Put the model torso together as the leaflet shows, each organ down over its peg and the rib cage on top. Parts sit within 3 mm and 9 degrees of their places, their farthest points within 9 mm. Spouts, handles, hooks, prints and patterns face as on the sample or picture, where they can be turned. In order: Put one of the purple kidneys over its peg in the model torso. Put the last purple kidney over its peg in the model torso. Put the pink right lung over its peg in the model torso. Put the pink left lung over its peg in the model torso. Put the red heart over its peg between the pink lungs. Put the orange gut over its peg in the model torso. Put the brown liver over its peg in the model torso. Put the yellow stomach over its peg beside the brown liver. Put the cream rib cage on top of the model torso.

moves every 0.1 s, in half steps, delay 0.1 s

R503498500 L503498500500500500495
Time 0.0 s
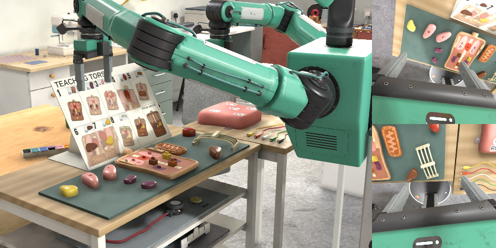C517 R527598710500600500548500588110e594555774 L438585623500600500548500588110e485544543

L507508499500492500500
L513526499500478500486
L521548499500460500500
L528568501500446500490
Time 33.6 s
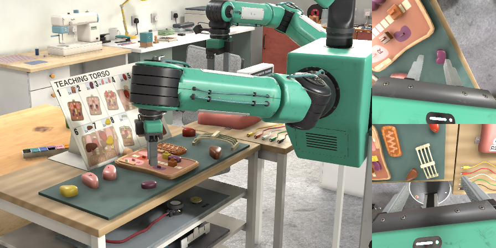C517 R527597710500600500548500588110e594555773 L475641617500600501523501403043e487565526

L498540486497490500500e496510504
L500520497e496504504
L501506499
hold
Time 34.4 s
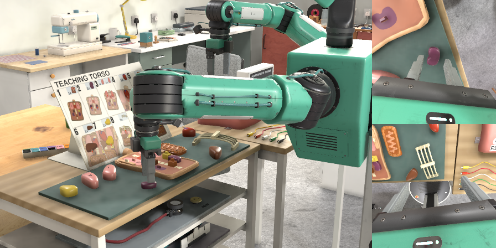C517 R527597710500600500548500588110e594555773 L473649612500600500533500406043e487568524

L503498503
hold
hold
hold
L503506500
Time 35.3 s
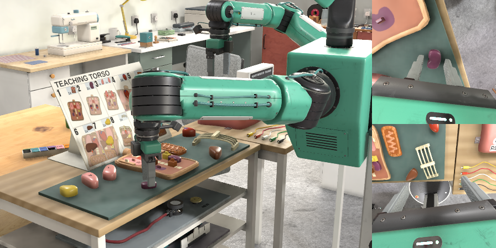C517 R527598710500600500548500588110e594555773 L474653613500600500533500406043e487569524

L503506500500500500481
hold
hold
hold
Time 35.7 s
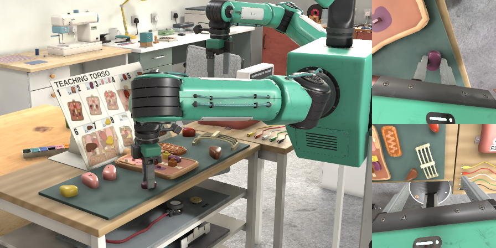C517 R527597710500600500548500588110e594555773 L474654613500600501533501406027e486570525

L503496500500502500500
L504480510500510500496
L505462523500522500500
L510460543500542500500
L514466561500560500500e475474555
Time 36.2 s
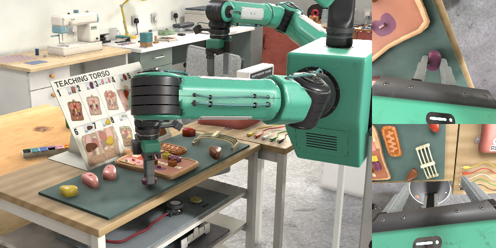C517 R527597710500600500548500588110e594555773 L474652614500600501528501404027e486568526

L515472571500570500500e470474570
L515474574501572501500e473478570
L514480570501570501500
L514486564500564500500
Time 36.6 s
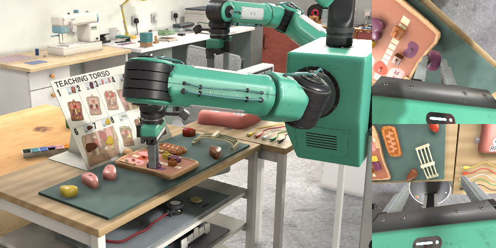C517 R527597710500600500548500588110e594555773 L477645629500600500477500403027e481563539

L512498550500550500500
L509508533500534500500
L505508514501516501500
hold
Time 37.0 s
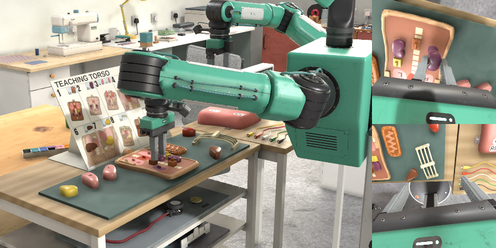C517 R527598710500600500548500588110e594555773 L480644640500600500442500419027e477563550

hold
L501498499500500500500
hold
hold
L503504500
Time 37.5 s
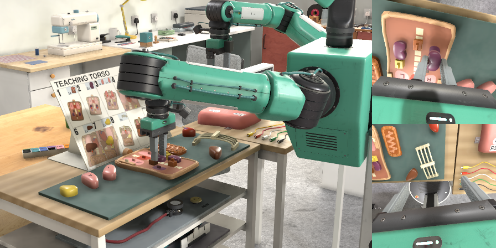C517 R527598710500600500548500588110e594555773 L480645640500600500440500420027e477563551

L503512500
L501516499
L501516499
L501514499
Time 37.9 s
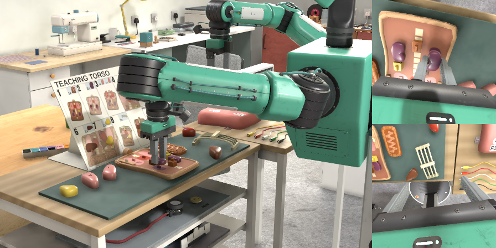C517 R527598710500600500548500588110e594555773 L480647641500600500440500420027e477564551

L501512499500500500490
L503510500
L503510500
L503512500
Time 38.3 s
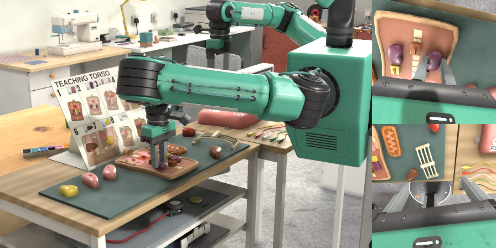C517 R527598710500600500548500588110e594555773 L480650640500600500440500420026e476566552

L501514499
hold
hold
hold
L501506499
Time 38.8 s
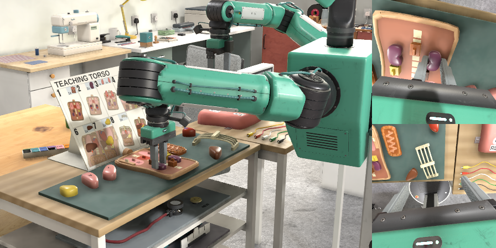C517 R528597710500600500548500588110e594555774 L480651640500600500440500420026e476566552

L501502499500500500510
L501500499500500500506
hold
L503498500
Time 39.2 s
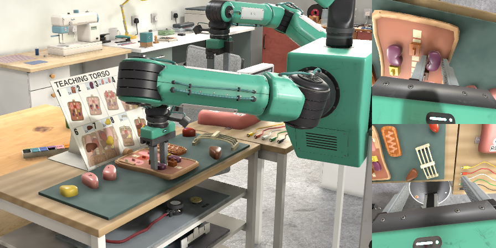C517 R527598710500600500548500588110e594555773 L480651640500600500440500420032e476567552

L503494500
L501476499e503486500
L493458496500496500511e506478494
L472446485500480500500e510476479
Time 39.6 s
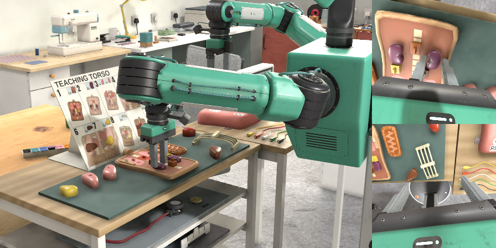C517 R527598710500600500548500588110e594555773 L479648640500600500441500420034e476565551

L447448473500464500514
L426464463500450500500
L415482457500442500514
L409494454500440500500
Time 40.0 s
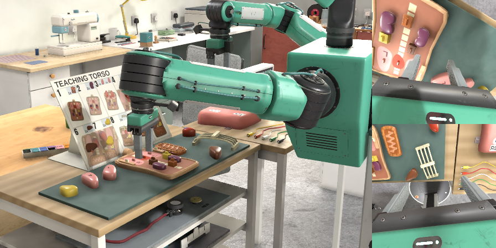C517 R527597710500600500548500588110e594555773 L467639634500600501467501406067e479562545

L409498454500440500514
L411500455499438501500e502504493
L412502457499440501514e500504497
L418510460500444500500e497508503
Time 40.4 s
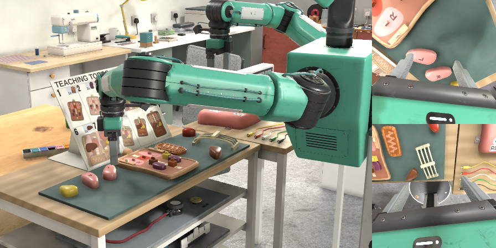C517 R527597710500600500548500588110e594555773 L446639625500600501512500401095e480563540

L429520463500452500500
L451528475499468501500
L476532487499484501500
L493520496500494503500
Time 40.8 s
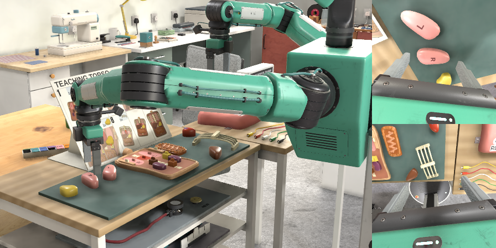C517 R527598710500600500548500588110e594555774 L433644619501600501541500409099e480566540

hold
hold
L503496500500500500500
L503500500
L503512500
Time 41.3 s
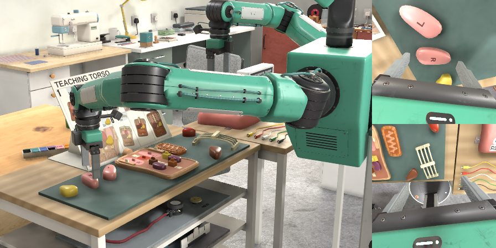C517 R527597710500600500548500588110e594555773 L432646619500600501542501409099e479567541

L504524502
L501528501
L501526501
L503520500
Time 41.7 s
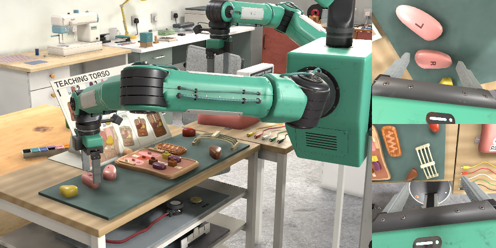C517 R527597710500600500548500588110e594555773 L432651619500600501542501409099e479569541

L503510500500500500481
hold
hold
L503498500500500500497
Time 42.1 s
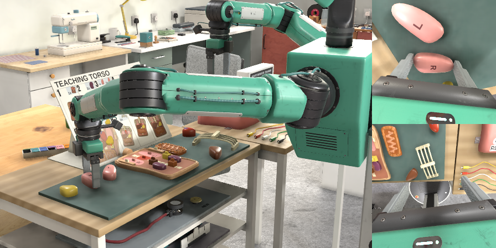C517 R527597710500600500548500588110e594555773 L432654619500600501542501409082e478570542

hold
L503498500500500500497
L503494500500500500497
L504474502500502500497
L504452504500510500500
L512444516501534501500
L519452526501556501500e500480511
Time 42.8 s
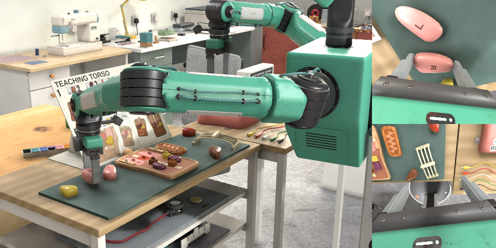C517 R527598710500600500548500588110e594555773 L433649619500600501540501408082e479568541

L523470533499568501500
L525486535499570501500
L526496533500572500500
L525498532500572500500
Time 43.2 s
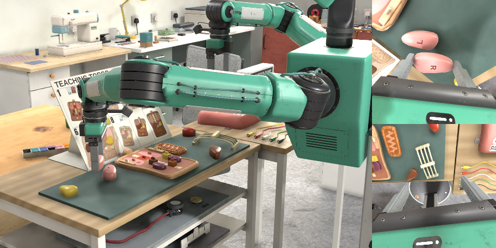C517 R527598710500600500548500588110e594555773 L437643626500600500494500400082e479566544

L525498532500572500500
L525498535501572501500e492500524
L525498535501572501500e492498527
L526496533500572500500
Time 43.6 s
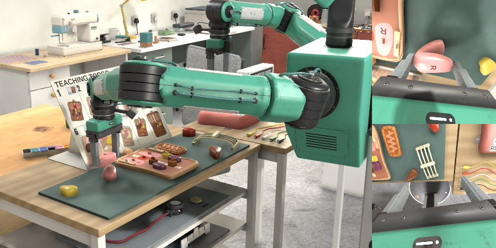C517 R527597710500600500548500588110e594555773 L442643633500600501443500418082e477566548

L525496532500572500500
L525498532500572500500
L525498532500572500500
L526498533500572500500e494498528
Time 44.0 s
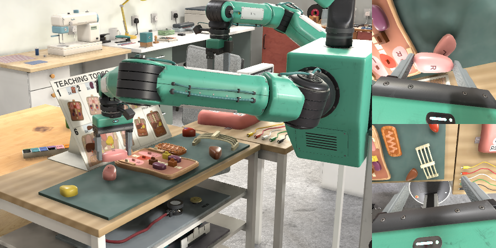C517 R527598710500600500548500588110e594555773 L447643639500600501409500459082e476567552

L526496533500572500500
L525496535500572500500
L523498533500572500500
L525498532500572500500
